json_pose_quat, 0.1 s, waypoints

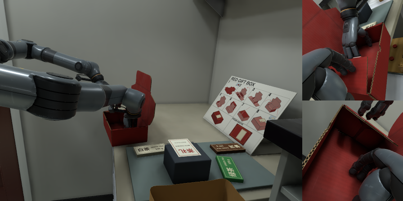R 600 103 878, 0 1 -100, 16 99 1, 64, tips 17 6 123, 27 86 125, 6 86 124, -16 87 121. L 520 268 962, 8 -9 -99, -67 73 -12, 84, tips 17 5 124, 28 -92 125, 6 -99 125, -17 -100 121. Base. Camera 435 -699 1275, 30 91 -27, 95 -30 5
{"right": {"position": [0.600, 0.103, 0.878], "rotation": [0.001, 0.081, 0.997, 0.003], "gripper": 0.064, "thumb": [0.017, 0.006, 0.123], "index": [0.027, 0.086, 0.125], "middle": [0.006, 0.086, 0.124], "ring": [-0.016, 0.087, 0.121]}, "left": {"position": [0.520, 0.268, 0.962], "rotation": [0.022, -0.361, 0.931, -0.058], "gripper": 0.084, "thumb": [0.017, 0.005, 0.124], "index": [0.028, -0.092, 0.125], "middle": [0.006, -0.099, 0.125], "ring": [-0.017, -0.100, 0.121]}, "base": [0.000, 0.000, 0.000]}

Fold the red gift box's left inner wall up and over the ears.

{"right": {"position": [0.601, 0.100, 0.866], "rotation": [-0.003, 0.082, 0.997, 0.005], "gripper": 0.062, "thumb": [0.017, 0.008, 0.124], "index": [0.027, 0.085, 0.125], "middle": [0.006, 0.085, 0.125], "ring": [-0.017, 0.088, 0.121]}, "left": {"position": [0.536, 0.259, 0.951], "rotation": [0.009, -0.267, 0.962, -0.047], "gripper": 0.073, "thumb": [0.017, -0.003, 0.124], "index": [0.028, -0.087, 0.125], "middle": [0.006, -0.093, 0.125], "ring": [-0.017, -0.095, 0.121]}, "base": [0.000, 0.000, 0.001]}
